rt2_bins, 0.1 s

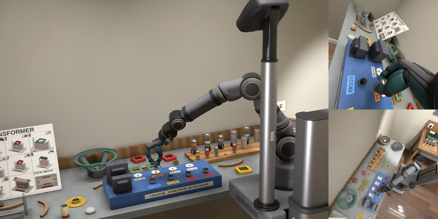R 315 452 140, 0 1 -100, 71 71 0, 14, tips 13 23 105, 18 49 106, 3 51 105. Base. Camera -1118 843 793, 92 -29 -28, -31 -95 -5

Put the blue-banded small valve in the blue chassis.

0 127 129 125 128 128 128 255 128 128 128 128 128 128 128 128 128 128 128 128
